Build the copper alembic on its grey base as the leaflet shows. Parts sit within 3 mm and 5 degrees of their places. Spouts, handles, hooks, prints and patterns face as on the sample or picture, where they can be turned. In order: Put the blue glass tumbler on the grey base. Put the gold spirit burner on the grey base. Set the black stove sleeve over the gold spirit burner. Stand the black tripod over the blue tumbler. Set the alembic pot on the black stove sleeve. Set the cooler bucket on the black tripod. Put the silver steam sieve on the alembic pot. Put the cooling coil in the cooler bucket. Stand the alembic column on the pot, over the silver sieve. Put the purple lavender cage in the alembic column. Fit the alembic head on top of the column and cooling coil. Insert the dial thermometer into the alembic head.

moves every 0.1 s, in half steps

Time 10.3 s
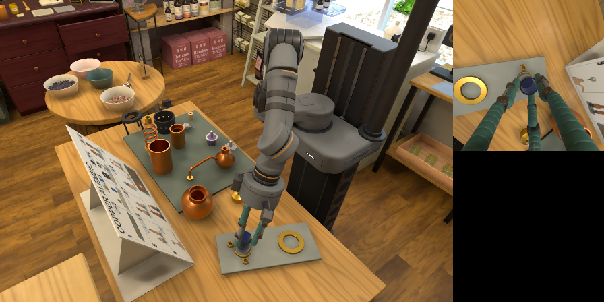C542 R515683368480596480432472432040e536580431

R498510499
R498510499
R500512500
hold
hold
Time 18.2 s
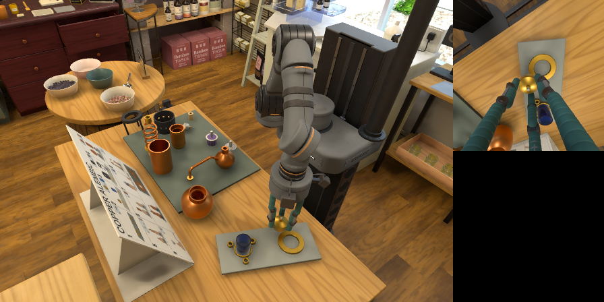C542 R543683380499600500575500434041e542577431

R548512446498478501500
R530518465498486499500
R516516481498494499500
R505508495
hold
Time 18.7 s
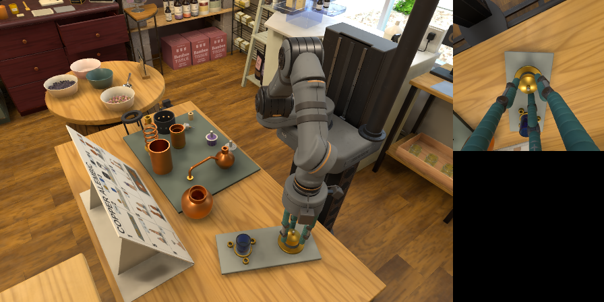C542 R549687373500600499581500441041e546581423

hold
hold
hold
R500504500
R500508500501500502500
R500512500
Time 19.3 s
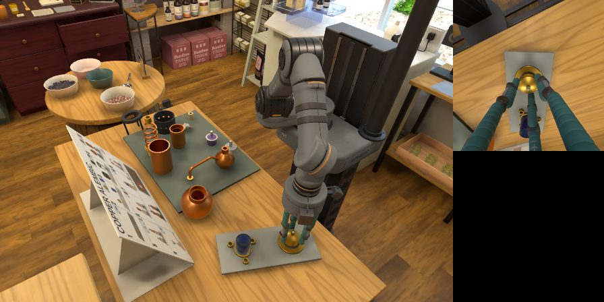C542 R549688373499600499581500441041e546581422

R502512499
R501512502
R501512502
R500508500
hold
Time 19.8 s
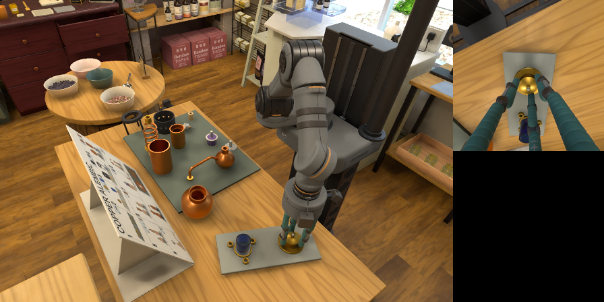C542 R549690373499600499581501441041e546582421

hold
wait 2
R500500500500500500540
R500500500500500500540
R500500500500500500540
R500500500500500500540
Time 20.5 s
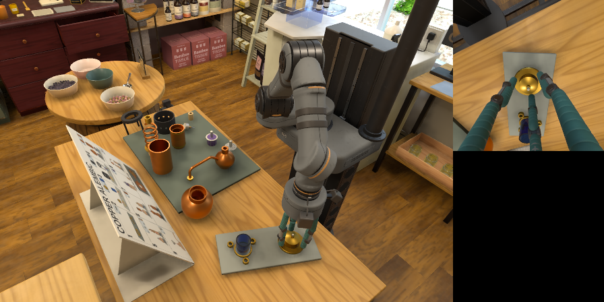C542 R549690373499600499581500441058e546582421

R500500500500500500540
R500500500500500500537
hold
hold
hold
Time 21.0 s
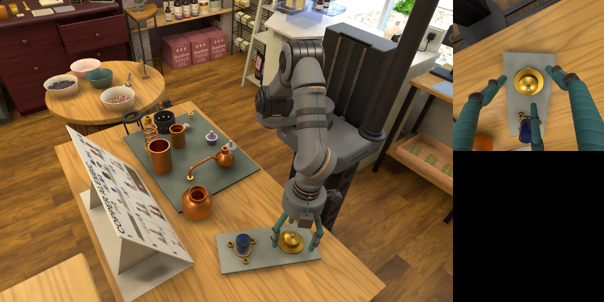C542 R549690373499600499581500441100e546582421

hold
hold
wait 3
R500490500
R500474500
R494458508
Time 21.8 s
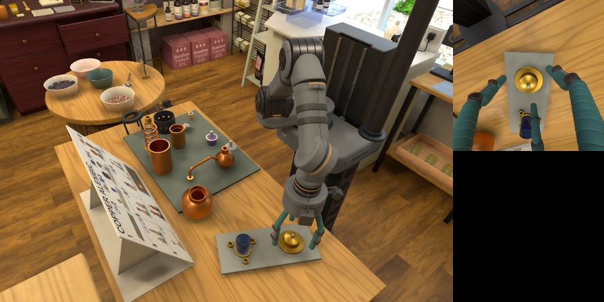C542 R549687373499600499581500441100e546581422

R483446523501502502500
R466448544501506504500
R449462565501510504500
R438474578501512504500
R433480586502512506500
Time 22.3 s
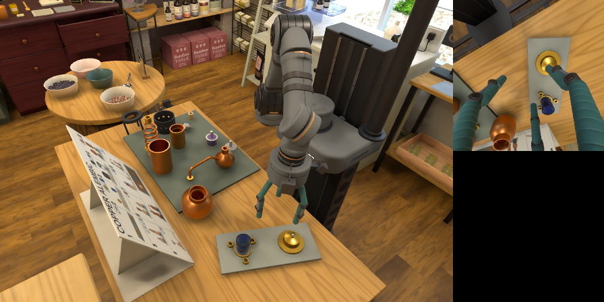C542 R537676389496600499576503435100e541574438

R433484586503512505500
R433486584503512505500
R433488584502512506500
R433490584502510506500
R433490586502512506500
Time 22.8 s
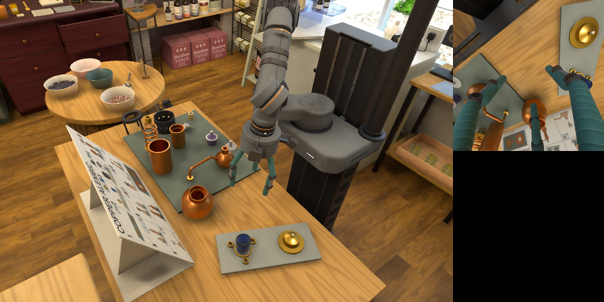C542 R519672412491600500569506428100e537569459

R433490584503512505500
R433490584503512505500
R433490584502512506500
R433490584502512506500
R431490584502512506500
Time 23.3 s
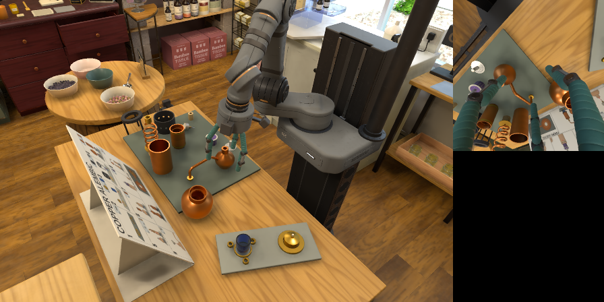C542 R501669435487599502560510420100e536567477

R431490584502512506500
R433490584500512508500
R435488583500512508500
R435488583500512506500
R431488582500510506500
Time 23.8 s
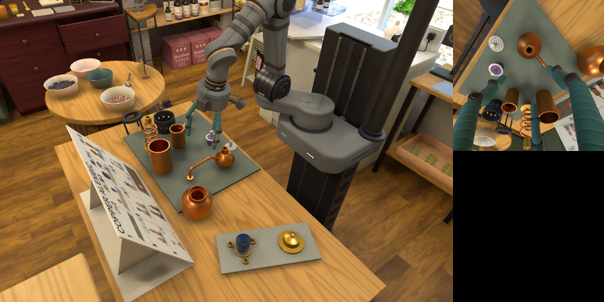C542 R484667458482598503550512414100e538567488

R433490584502510508500
R433490584502512508500e487504528
R433490584500512506500
R433492584500512506500
R431494582500512508500
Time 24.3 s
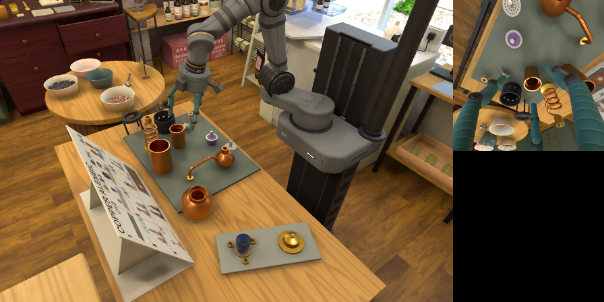C542 R465664481478597505540514409100e534568495

R431500582500512508500
R431506582498512509500
R431516578498510507500
R437528568500508506500
R451536550502506506500
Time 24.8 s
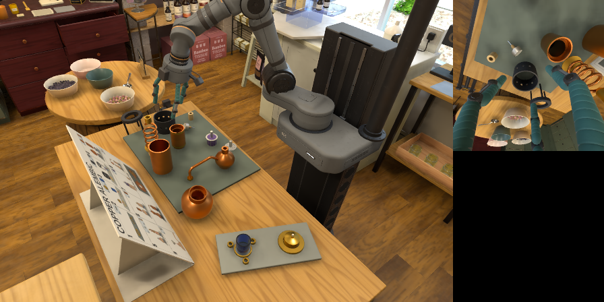C542 R448669502473596506531514406100e522572501

R470536527501504504500
R486526510
hold
hold
hold
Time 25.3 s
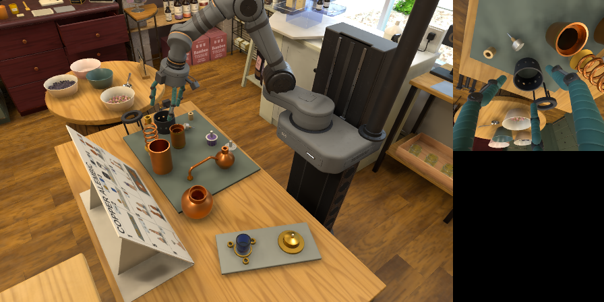C542 R445673504472596506530515406100e518574502

R499500498
hold
hold
hold
R494516502500500500505
R489534505498500501500
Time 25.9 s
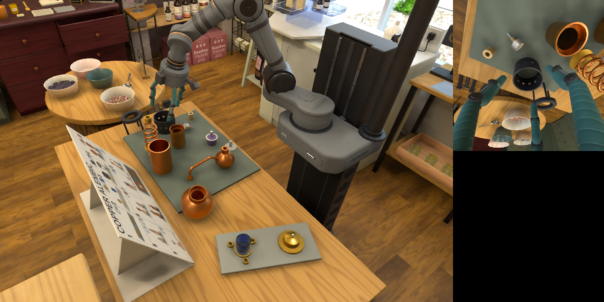C542 R445674504472596506530515406101e517575502

R485548504
R485552504
R488542501500500500500
R492530500
R496514501
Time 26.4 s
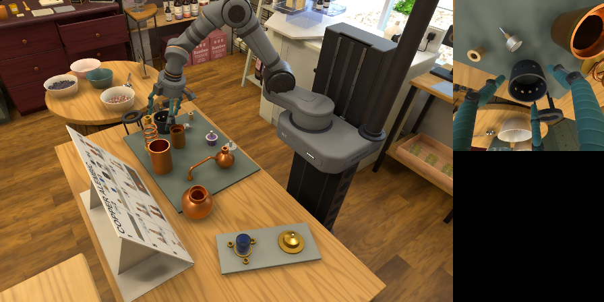C542 R441686505473596505530514406105e509580502

hold
hold
hold
hold
R500500500500500500460
R500500500500500500460
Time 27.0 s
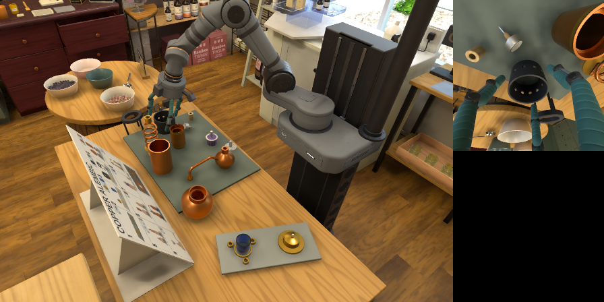C542 R441686505472596505530514406103e509580502

R500500500500500500460
R500500500500500500460
R500500500500500500460
R499500498500500500460
R499500498500500500490
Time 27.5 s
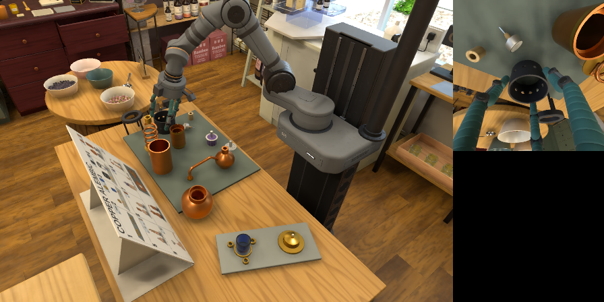C542 R441686505472596505530514405086e509580502

R500500500500500500490
R500490500500500500490
R499472498
R501442496500498500500
R506412492
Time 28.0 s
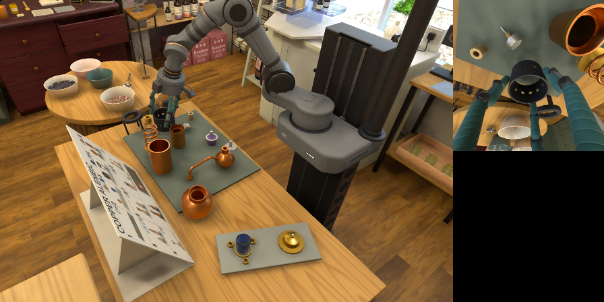C542 R441680505473596505530514406086e512578502

R516398483500494500500
R528400466501490498500
R544422447501484498500
R557454427501478498500e555482488
R569482416501472496500
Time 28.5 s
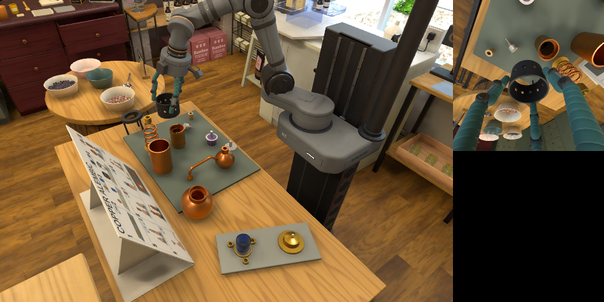C542 R451659493473596503541514410086e526571499

R574494412500472494500
R576500410498472494500
R576502410499472496500
R576502412499470496500
R574502412501470496500
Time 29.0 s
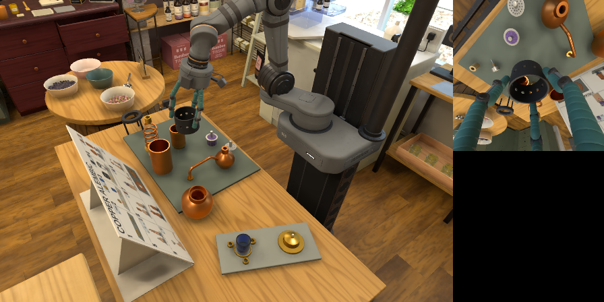C542 R470659470476597497564513424086e538568495

R574502412501472496500
R574502410499472496500
R576500410497472497500
R576500412497472497500
R574502412499470496500
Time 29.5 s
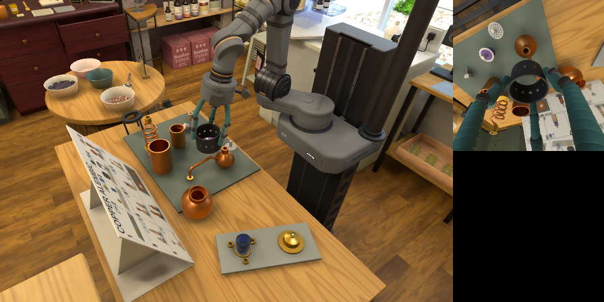C542 R490659446480598491582512443086e543567493

R574502410499470496500
R574502410498472499500
R576500412498472499500
R576500412498470499500
R574500410496470499500
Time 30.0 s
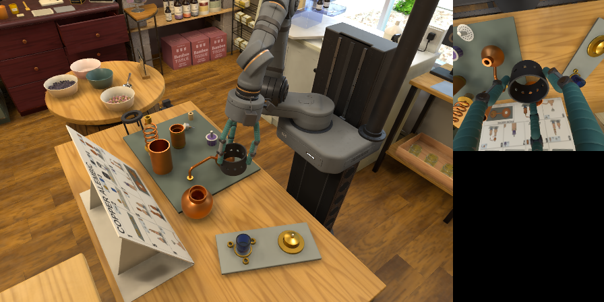C542 R510660422484598486594511468086e540567484

R574502410496472499500
R574500412496472501500
R574500412496472501500
R574500410496470501500
R574500410496470501500
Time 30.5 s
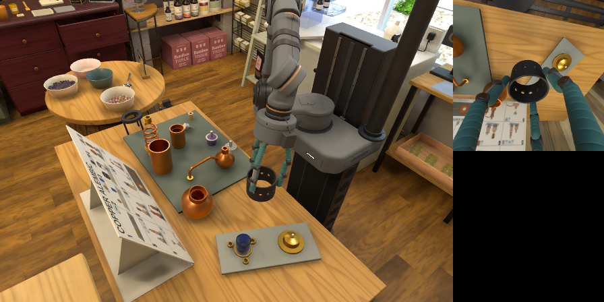C542 R529661398488597479599511493086e540567467

R574500412496472501500
R571510415497474503500
R566530421495474503500
R553554434494478502500e518522433
R533576460496486501500e515528440
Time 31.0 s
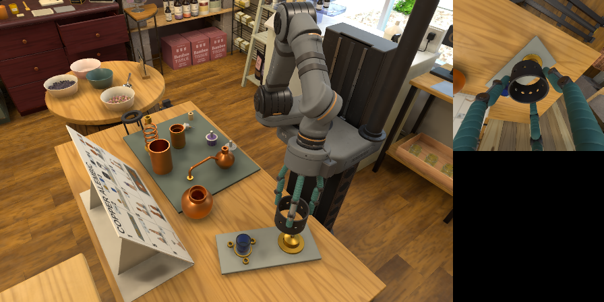C542 R548668375491596474598514517086e545570447

R514578482e511524454
R503558495498498499500e505516470
R500534500
hold
hold
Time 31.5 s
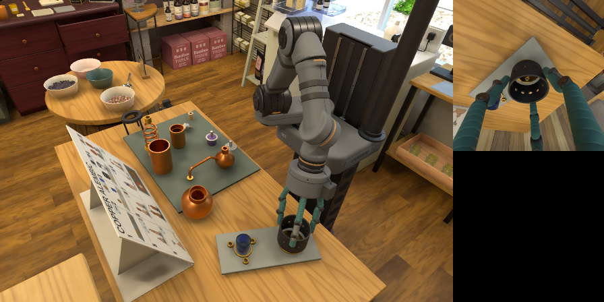C542 R550682373492596473597514519086e547575439

R499498502
hold
hold
hold
R498502501
R498506501
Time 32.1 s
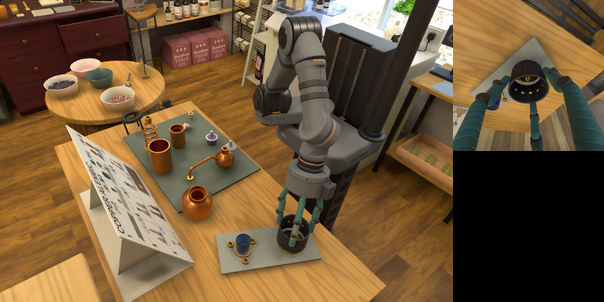C542 R549682373492596473597514519086e547575439

R498508501
R500508500
R500510500
R500510500
R499506502
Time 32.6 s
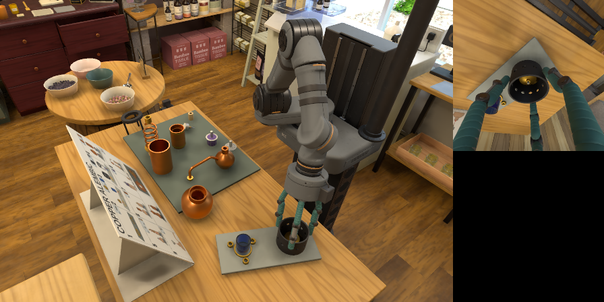C542 R549685373492596473597514519086e547576437

hold
hold
hold
hold
R500502500501502502514
hold
